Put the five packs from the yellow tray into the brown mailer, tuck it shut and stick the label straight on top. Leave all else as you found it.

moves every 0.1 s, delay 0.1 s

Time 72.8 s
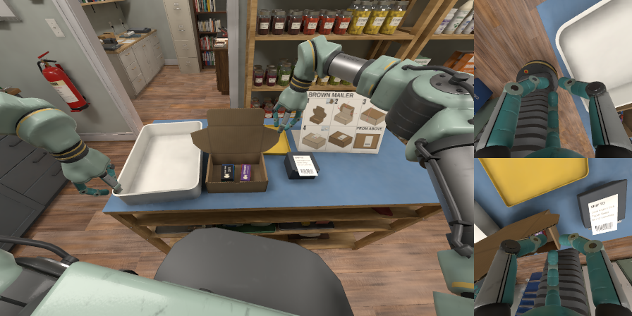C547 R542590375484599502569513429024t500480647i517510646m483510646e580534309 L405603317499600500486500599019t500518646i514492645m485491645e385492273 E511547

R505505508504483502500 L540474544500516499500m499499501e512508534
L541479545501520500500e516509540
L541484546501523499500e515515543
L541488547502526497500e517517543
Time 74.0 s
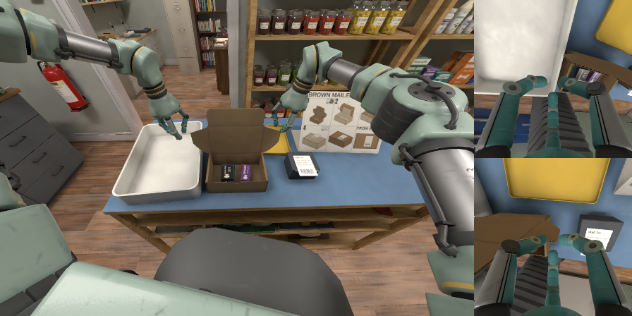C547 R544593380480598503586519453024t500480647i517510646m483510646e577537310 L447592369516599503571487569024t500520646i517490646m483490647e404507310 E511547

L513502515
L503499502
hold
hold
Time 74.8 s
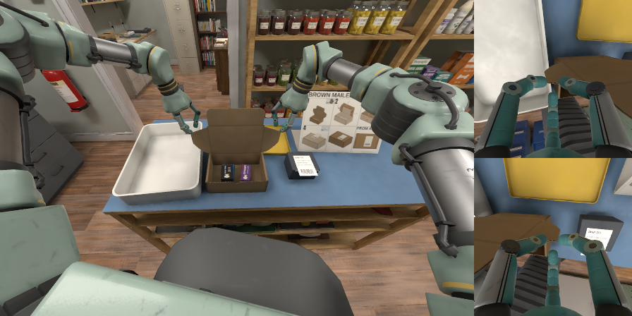C547 R544593380480598503586519453024t500480647i517510646m483510646e577537310 L454593378521598504583480552024t500520646i517490646m483490647e408512316 E511547

hold
hold
hold
hold
hold
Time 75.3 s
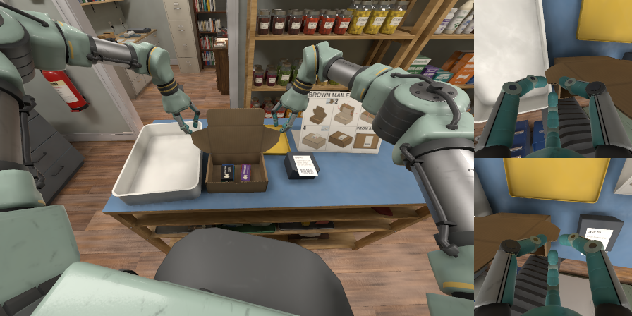C547 R544593380480598503586519453024t500480647i517510646m483510646e577537310 L453593378521598504583480552024t500520646i517490646m483490647e408512316 E511547

R499500497 L499498498 B500499500
R498499496 L498498498 B501497500
R496499496 L496498497 B502496500
R495499496 L495498497 B503495500
R493499496 L493499497 B503493500
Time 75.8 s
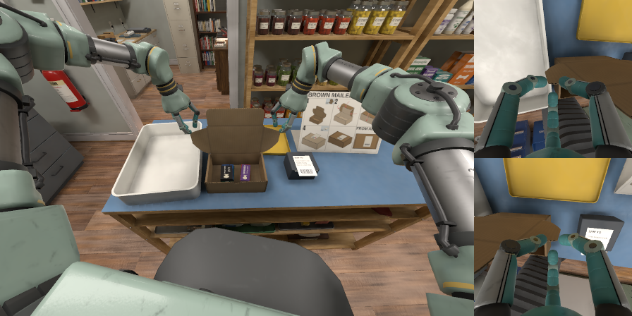C547 R543593380480598503586519453024t500480647i517510646m483510646e578537310 L453593378521598504583480552024t500520646i517490646m483490647e408512316 E511547

R490499495 L491499496 B504491500
R490499495 L490498495 B504491501
R489499494 L489497495 B505490501
R487499494 L486498495 B505488500
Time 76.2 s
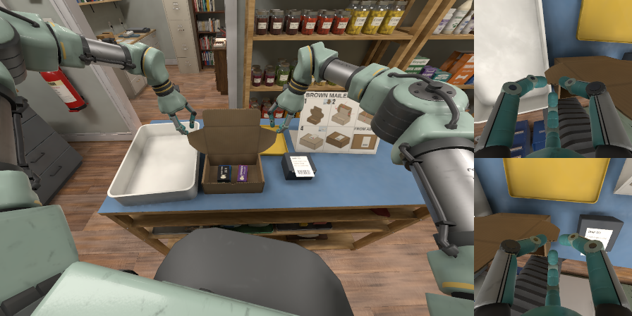C547 R540593379480598503586519453024t500480647i517510646m483510646e577537310 L449593377521598504583480552024t500520646i517490646m483490647e405512315 E511547

R485498494 L485499495 B506487500
R486499494 L486499495 B506487500
R484499494 L484498495 B506486500
R483499494 L482498494 B506485500
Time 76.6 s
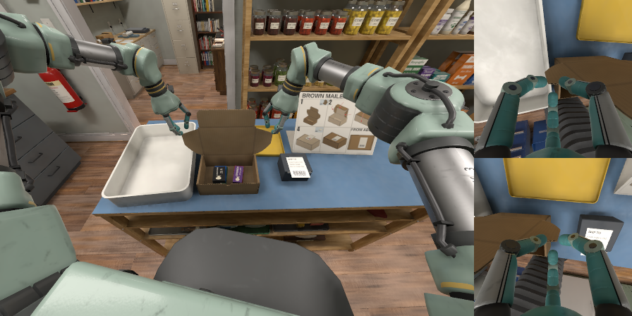C547 R534593378480598503586519453024t500480647i517510646m483510646e575537311 L444593376521598504583480552024t500520646i517490646m483490647e402512313 E511547

R481498493 L482498493 B507485501
R482498493 L482498493 B507484501
R481499493 L482499494 B507484500
R482499493 L481499494 B508484500
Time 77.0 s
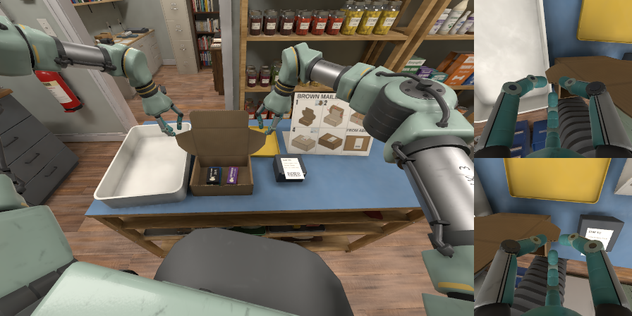C547 R528593376480598503586519453024t500480647i517510646m483510646e573537311 L437593374521598504583480553024t500520646i517490646m483490647e398513310 E511547

R481499493 L481498494e489507495 B508484500
R480499494 L481499494 B507484501
R481499494 L481498494 B507484500
R482498492 L482498493 B507484500
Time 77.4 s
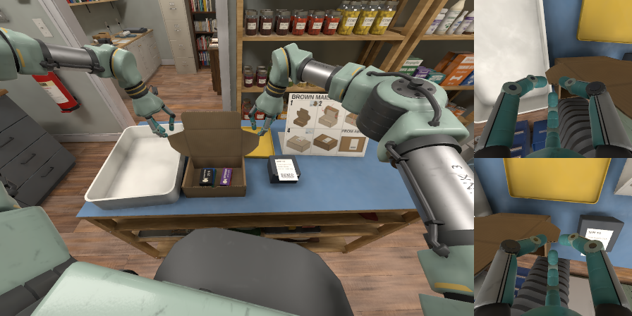C547 R521594375480598503586519453024t500480647i517510646m483510646e569537312 L430593373521598504583480553024t500520646i517490646m483490647e393514306 E511547

R483498493 L482498494 B507485500
R484499494 L484498495 B506486501
R484499494 L484498495 B506486500
R484499494 L484499495 B506487500
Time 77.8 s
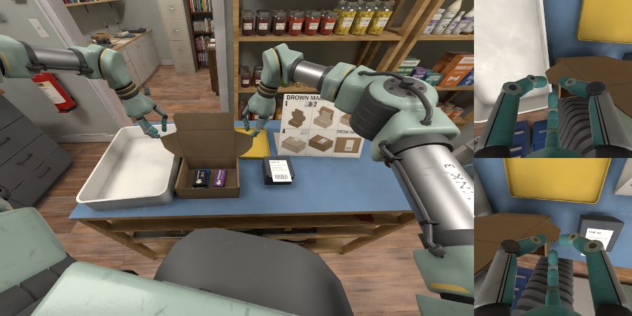C547 R514593373480598503586519453024t500480647i517510646m483510646e566536312 L424593371521598504583480552024t500520646i517490646m483490647e389515304 E511547

R486499494 L486498494 B506488500
R488499495 L487498495 B505489501
R488499495 L488499495 B504490500
R490498495 L490498496 B504491500
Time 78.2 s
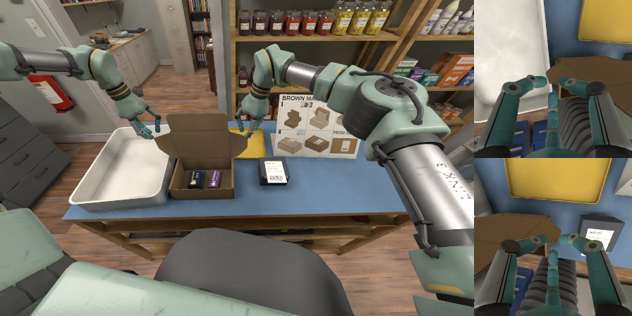C547 R509593372480598503586519453024t500480647i517510646m483510646e563536313 L418593370521598504583480553024t500520646i517490646m483490647e386516301 E511547

R491498495 L492498496 B504492500
R494498497 L493498497 B503494501
R495499497 L495499497 B502496500
R496499497 L496498497 B501497500
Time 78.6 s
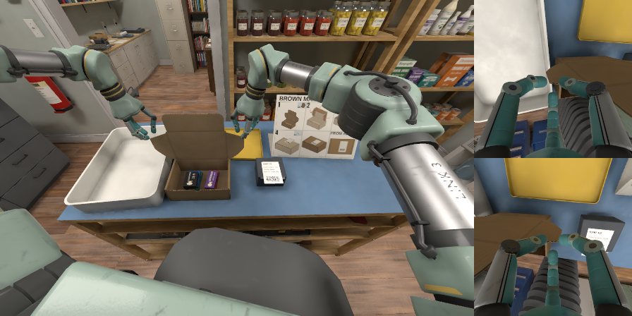C547 R505593371480598503586519453024t500480647i517510646m483510646e561536313 L415593369521598504583480552024t500520646i517490646m483490647e385516300 E511547

L498498497 B501498500
hold
hold
hold
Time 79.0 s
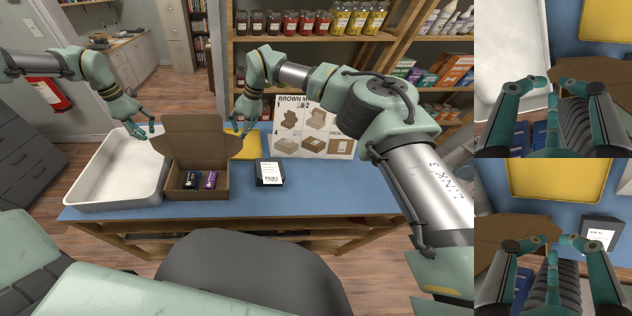C547 R504593371480598503586519453024t500480647i517510646m483510646e560536313 L414593369521598504583480552024t500520646i517490646m483490647e384516300 E511547

hold
R501498498
Re495503500 L501497498e503503503
Re494505500 Le503506502
Re493507499 Le504508501
Re492508499 Le505510501
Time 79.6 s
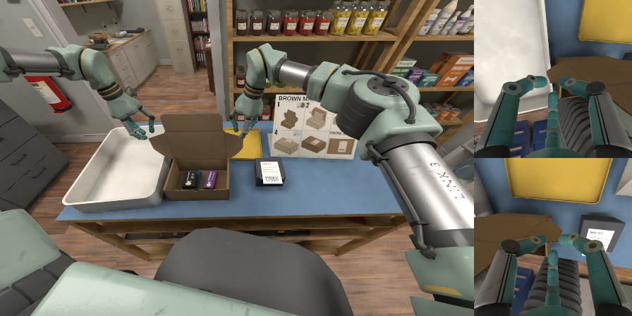C547 R504592371480598503586519453024t500480647i517510646m483510646e560536313 L414592369521598504583480552024t500520646i517490646m483490647e384516299 E511547

Re492509498 Le505511501
R501497498e491510498 Le505513500
Re490511498 Le506514500
Re489512497 Le507515500
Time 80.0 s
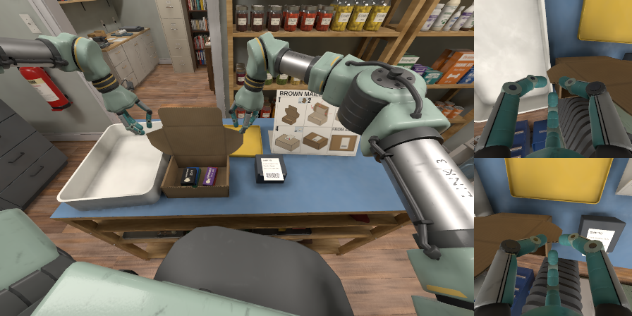C547 R504586371480598503586519453024t500480647i517510646m483510646e559532312 L414586369521598504583480552024t500520646i517490646m483490647e385513298 E511547

Re489512497 Le507515501
Re488512497 Le507515501
Re488512497 Le508514501
Re487513497 Le508515501
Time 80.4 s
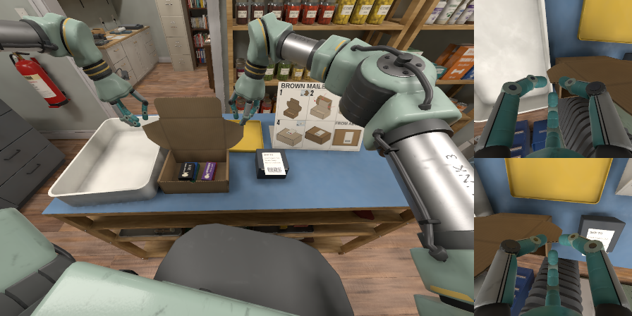C547 R504577371480598503586519453024t500480647i517510646m483510646e557527311 L414577369521598504583480552024t500520646i517490646m483490647e387509297 E511547

Re486513497 Le508515502
R501499498e486513497 Le508515502
Re486512497 Le508513502
R501500497e488510498 L501499498e507510503
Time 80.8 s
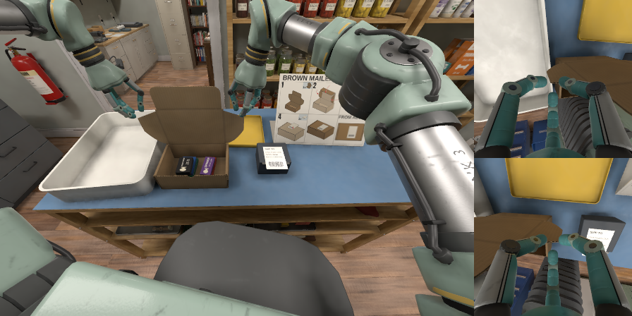C547 R504569371479598503586520453024t500480647i517510646m483510646e554522310 L414569369521598504583480552024t500520646i517490646m483490647e388506296 E511547

Re490508499 Le506508503
hold
hold
hold
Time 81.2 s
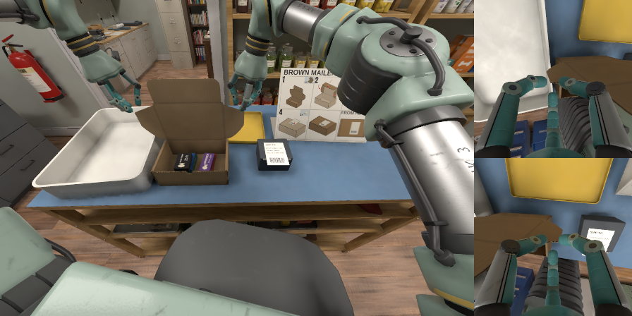C547 R504564371480598503586519453024t500480647i517510646m483510646e552520309 L414564369521598504583480553024t500520646i517490646m483490647e390504296 E511547

hold
hold
R501510496500501500500t500505500i496498500m504498500 L505510498500501500500t500496500i497502500m504503500
R501520495500502501500 L508520498
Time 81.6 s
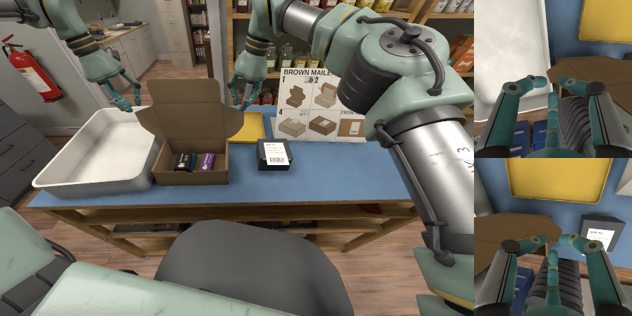C547 R504564371480598503586519453023t500480647i517510646m483510646e552520309 L414564369521598504583480552024t500520646i517490646m483490647e390504296 E511547

R499527496t500505500i496498500m504498500 L510527498t500496500i496502500m504503500
R498526498t500505500i496497500m504497500 L508525499501501500500t500496500i496502500m505503500
R497521498t500505500i496497500m504497500 L506520499t500496500i496502500m505502500
R498515498t500505500i496497500m504497500 L503514499t500496500i496502500m505502500
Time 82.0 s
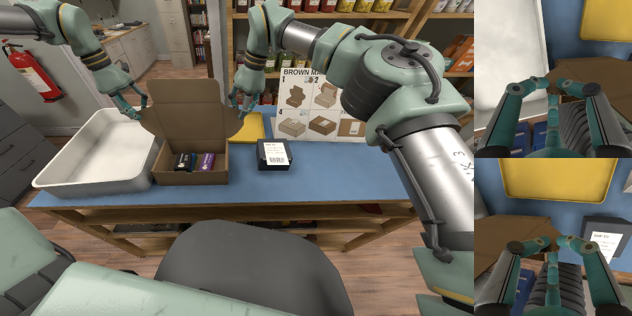C547 R503574370479598503585520451012t500486647i512507647m488507647e556524310 L416574369521598504584480551013t500514646i513493646m488493647e388507297 E511547

Rt500506500i495498500m505498500 L503507499t500496500i496502500m505503499
R500502497501501500500t500506500i495498500m505498500 L502502498500498500500t500496500i496502500m503502499
R501500494501507500500t500506500i495498500m500500499 L502500494500492500500t500501500i496502500m500500499
R500500489500516500500t500503498i497498498m504498498 L502499490500483500500i495502500
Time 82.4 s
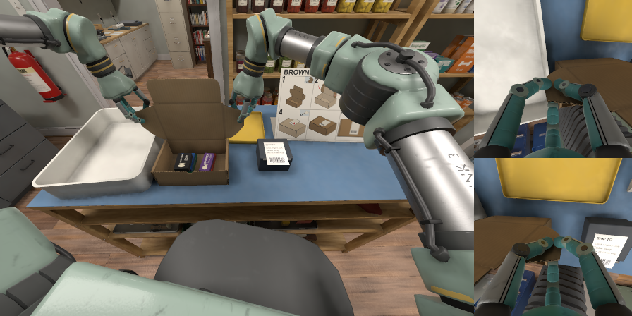C547 R502576370479598504585520451004t500491648i508505647m490506648e557526311 L417577369521598505583480552005t500510647i510495647m491494647e388508298 E511547

R498500483497529499500t500506496i492496495m510494495 L504499484498471501500i495502500
R496499478495539498500t500510493i488493491m515491491 L507498479495461502500t500499500i498501499
R491499474494548497500i486493491m515490491 L511498475494453502500t500495498i493503496m506505497e502487488
R488499473494552498500t500510494i486495491 L515498474494448501500t500491496i488505492m512508493e504485489
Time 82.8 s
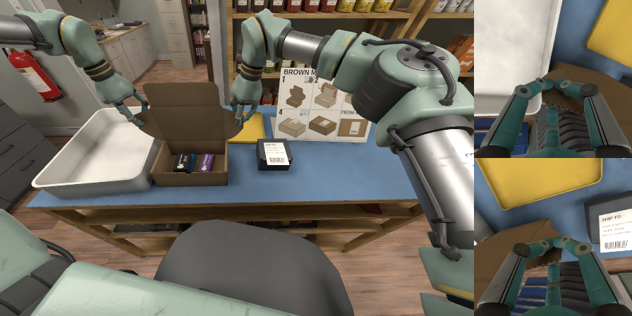C547 R501577365483598507562517423001t500494646i508502646m492506647e561525310 L418577364517598508559483579006t500511646i508497647m490493647e386506293 E511547

R483500475494555500500m512489492 L519499475494445500500t500490495i485506491m514510491e506485491
R480500477495555502500i485497492 L522499478494444498500m512510492
R477501480497553505500m510487492 L525501482496447495500
R477503483499550507500i485497492 L525502485499451493500m508510494
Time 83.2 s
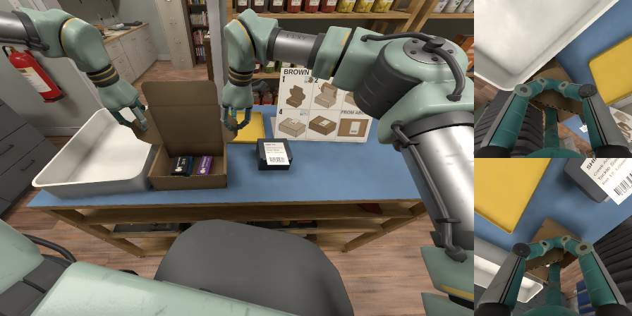C547 R496577357489599510501510401000t500494646i508502646m494507646e561523310 L424577356511599511497490599001t500508645i508500646m495493645e387500289 E511547

R479505486502544511500m510487492 L524504486502457490500
R482507487505537513500i487494492 L520506486506463487500m510509493
R489511484510524515500e524523504 L513511484511475486500
R494516482514512515500e532528503 L507516481515487486500
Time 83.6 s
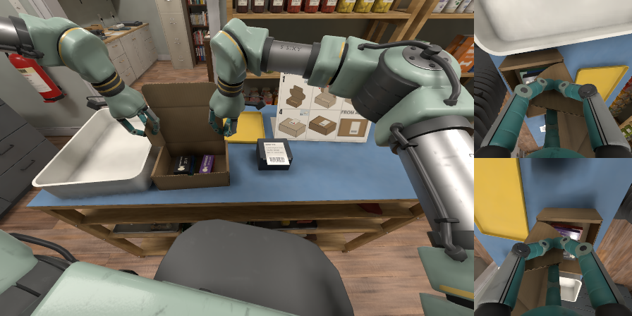C547 R489578352484597521450510414000t500494646i507503646m492506647e562525311 L431578352515597521447490584001t500509645i507499646m493493646e387496285 E511547

R499520480517502514500e536533502 L503521480518499487500
R502524480519496512500e535533500 L501525480519505488500
R504526482519492509500 L499529482519509491500m512510492
R505526484519489506500m515491490 L498529485518511495500
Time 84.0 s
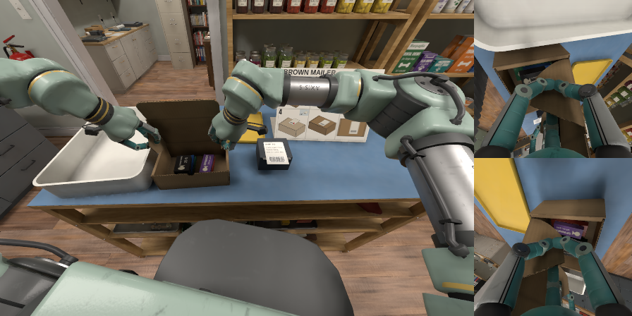C547 R488585347470586541444520419000t500493646i507502646m491506647e573535312 L432584346528586542442481579001t500509645i507500645m492493646e374505273 E511547

R504522488516489503500 L498526488516511499500
R504517490512490500500 L498520491512509501500
R503509494507494499500 L499514494507506501500
hold
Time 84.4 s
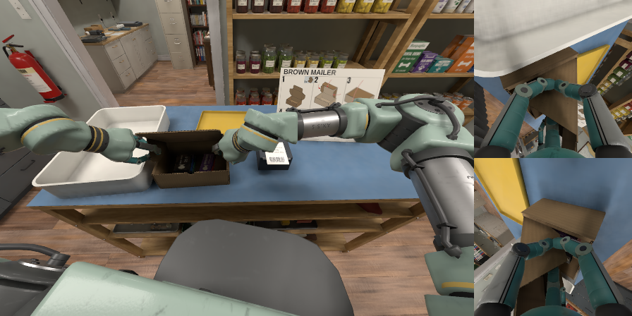C547 R489593343462576552453533418001t500493646i506503645m491507648e581543311 L431592342536576554450467580002t500509645i507500645m491493647e365518265 E511547

L500504499
R500498499500499500500 L500502500500501501500
L500502500
hold
Lt500492496i488503493m513509492
L500501499498500499500t500509503i504494502m498500500
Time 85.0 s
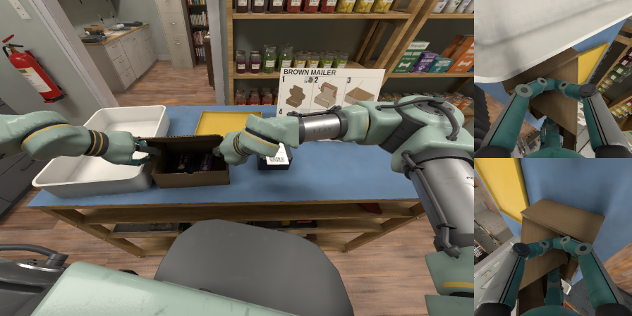C547 R489594342462576553455535418001t500494646i506503645m491507648e582544311 L431592341537575554452465580002t500509645i506500645m491493647e364520264 E511547

L500499498496499498500t500539507i536475507m466482506
L500497497494498498500t500557505i556464503m449472503
L500494495493498497500t500553500i553468499m447470498
R501500499 L500494493491497496500t500536494i544474493e507484502
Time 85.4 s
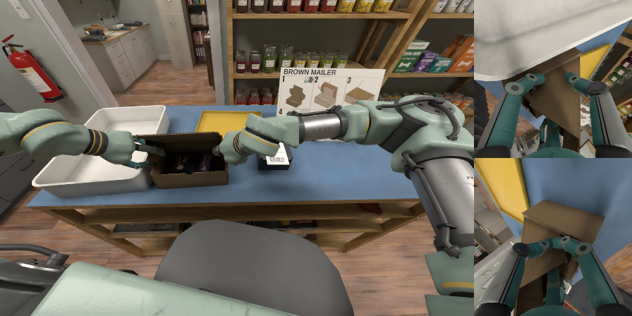C547 R489593342462576553455535418001t500493646i507502645m491507648e582544310 L431592341538577552450469581058t500542652i527485652m466480653e364519264 E511547

L500495490490497496500t500518495i545474490e507486501
Rt500509496i489496494m514491491 L500491478491501500500i545474486e507482491
Rt500510495i487495493m515490490 L502481467492504503500i525486490e508477479
L504464461490500507500i510494494
